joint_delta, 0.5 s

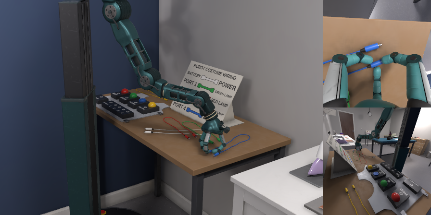R joints 21 23 61 6 -50 142, 516 -209 2, -11 -29 -95, -98 -14 16, 24, tips 0 -20 136, 18 10 137, -18 10 136. Torso joints 812. Base. Camera 464 -1978 825, -9 94 -33, 100 9 0

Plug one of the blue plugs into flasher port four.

R500501497500501500491t500505500i496497500m504498500 B500500500
